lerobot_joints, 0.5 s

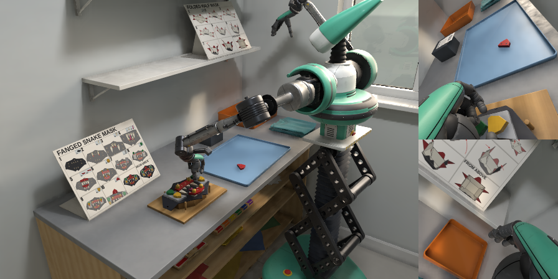R joints 106 53 -53 79 -104 104 -164, 509 -333 570, 0 0 -100, 99 10 0, 96, tips 15 -12 123, 21 106 124, 4 106 125, -13 107 122, -28 104 102. L joints 90 89 -122 76 143 -62 -101, 335 506 74, -6 -5 -100, -44 90 -2, 18, tips 17 -24 107, 17 -70 108, 6 -44 74, -10 -40 66, -22 -39 59. Torso joints 349. Base. Camera -637 1414 827, 65 -65 -40, -71 -70 -2
{"right_j1.pos": 105.9, "right_j2.pos": 52.8, "right_j3.pos": -52.6, "right_j4.pos": 79.3, "right_j5.pos": -104.1, "right_j6.pos": 104.2, "right_j7.pos": -164.2, "right_grip.pos": 100, "right_thumb_x.pos": 15.0, "right_thumb_y.pos": -12.0, "right_thumb_z.pos": 123.1, "right_index_x.pos": 21.1, "right_index_y.pos": 105.7, "right_index_z.pos": 124.2, "right_middle_x.pos": 4.0, "right_middle_y.pos": 106.3, "right_middle_z.pos": 125.3, "right_ring_x.pos": -12.5, "right_ring_y.pos": 106.7, "right_ring_z.pos": 121.6, "right_little_x.pos": -28.2, "right_little_y.pos": 104.4, "right_little_z.pos": 102.2, "left_j1.pos": 90.2, "left_j2.pos": 88.8, "left_j3.pos": -121.6, "left_j4.pos": 75.9, "left_j5.pos": 143.2, "left_j6.pos": -62.1, "left_j7.pos": -100.9, "left_grip.pos": 19, "left_thumb_x.pos": 17.0, "left_thumb_y.pos": -23.9, "left_thumb_z.pos": 106.5, "left_index_x.pos": 16.9, "left_index_y.pos": -70.1, "left_index_z.pos": 108.1, "left_middle_x.pos": 6.3, "left_middle_y.pos": -43.7, "left_middle_z.pos": 73.9, "left_ring_x.pos": -9.8, "left_ring_y.pos": -40.2, "left_ring_z.pos": 65.8, "left_little_x.pos": -21.7, "left_little_y.pos": -39.4, "left_little_z.pos": 59.3, "t1.pos": 349.4, "forward.pos": 0.0, "left.pos": 0.0, "turn_left.pos": 0.0}

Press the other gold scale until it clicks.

{"right_j1.pos": 105.9, "right_j2.pos": 52.8, "right_j3.pos": -52.6, "right_j4.pos": 79.3, "right_j5.pos": -104.1, "right_j6.pos": 104.2, "right_j7.pos": -164.2, "right_grip.pos": 100, "right_thumb_x.pos": 14.9, "right_thumb_y.pos": -12.0, "right_thumb_z.pos": 123.1, "right_index_x.pos": 21.1, "right_index_y.pos": 105.6, "right_index_z.pos": 124.3, "right_middle_x.pos": 3.9, "right_middle_y.pos": 106.3, "right_middle_z.pos": 125.3, "right_ring_x.pos": -12.6, "right_ring_y.pos": 106.7, "right_ring_z.pos": 121.6, "right_little_x.pos": -28.2, "right_little_y.pos": 104.3, "right_little_z.pos": 102.2, "left_j1.pos": 90.0, "left_j2.pos": 88.8, "left_j3.pos": -121.7, "left_j4.pos": 76.2, "left_j5.pos": 143.3, "left_j6.pos": -61.7, "left_j7.pos": -101.0, "left_grip.pos": 8, "left_thumb_x.pos": 18.0, "left_thumb_y.pos": -28.9, "left_thumb_z.pos": 106.5, "left_index_x.pos": 18.6, "left_index_y.pos": -60.4, "left_index_z.pos": 108.1, "left_middle_x.pos": 6.3, "left_middle_y.pos": -44.0, "left_middle_z.pos": 73.6, "left_ring_x.pos": -9.9, "left_ring_y.pos": -40.2, "left_ring_z.pos": 65.2, "left_little_x.pos": -21.5, "left_little_y.pos": -39.3, "left_little_z.pos": 59.5, "t1.pos": 349.4, "forward.pos": -0.1, "left.pos": -0.1, "turn_left.pos": 0.0}
